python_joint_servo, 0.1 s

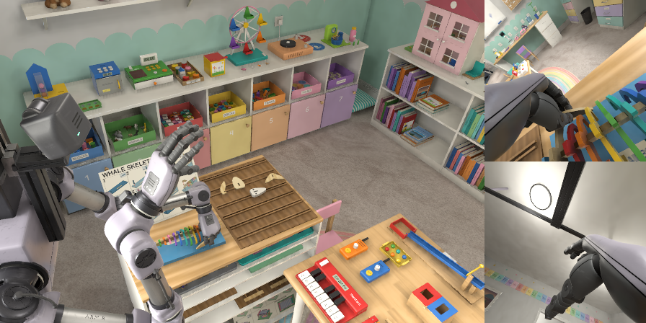R joints 57 6 132 -152 57 -170, 461 -76 855, 87 49 4, -3 -3 100, 96, tips 15 -12 123, 26 105 124, 5 106 125, -16 106 122, -40 102 103. L joints 27 14 66 44 -90 -83, 525 307 70, -1 9 -100, -20 98 9, 1, tips 15 -38 124, 21 -54 125, 5 -55 125, -12 -42 57, -28 -39 51. Torso joints 579. Base. Camera 398 -764 1388, 19 75 -64, 97 -23 2
right.servo_j([1.000, 0.101, 2.301, -2.650, 1.000, -2.965])
right.gripper.move(0.096)
right.move_thumb(0.015, -0.012, 0.123)
right.move_index(0.026, 0.105, 0.124)
right.move_middle(0.005, 0.106, 0.125)
right.move_ring(-0.016, 0.106, 0.122)
right.move_little(-0.040, 0.102, 0.103)
left.servo_j([0.463, 0.243, 1.160, 0.773, -1.564, -1.453])
left.gripper.move(0.001)
left.move_thumb(0.015, -0.038, 0.124)
left.move_index(0.021, -0.054, 0.125)
left.move_middle(0.005, -0.055, 0.125)
left.move_ring(-0.012, -0.042, 0.057)
left.move_little(-0.028, -0.039, 0.051)
torso.move(0.579)
base.move(0.000, 0.000, 0.000)

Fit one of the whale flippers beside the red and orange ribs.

right.servo_j([1.000, 0.100, 2.301, -2.650, 1.001, -2.965])
left.servo_j([0.464, 0.244, 1.159, 0.773, -1.564, -1.454])
left.gripper.move(0.002)
left.move_thumb(0.015, -0.037, 0.124)
left.move_index(0.021, -0.055, 0.125)
